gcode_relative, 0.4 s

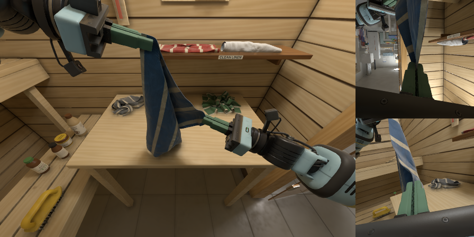R 479 -89 1019, 42 89 16, 90 -43 3, 2. L 500 64 1216, 23 -93 -29, 96 16 24, 2. Base. Head 0 42. Camera 216 0 1263, 74 0 -67, 0 -100 0

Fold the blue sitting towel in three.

T1 G91 G1 X-2.2 Y-7.9 Z23.9 A-6.8 B3.4 C6.2 S0.0
T2 G91 G1 X-2.5 Y15.6 Z3.3 A-1.5 B0.2 C-2.7 S0.0
